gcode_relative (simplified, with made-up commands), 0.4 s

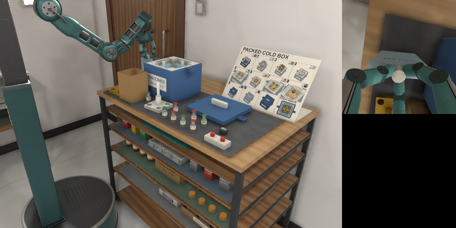R 611 66 1043, 20 5 -98, -14 -99 -8, 16, tips 0 -16 152, 13 8 152, -14 8 152. Base. Camera -172 -1360 1438, 50 75 -44, 83 -56 0

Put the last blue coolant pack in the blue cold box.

G91 G1 X0.7 Y0.3 Z30.1 A0.0 B0.0 C0.0 S0.8
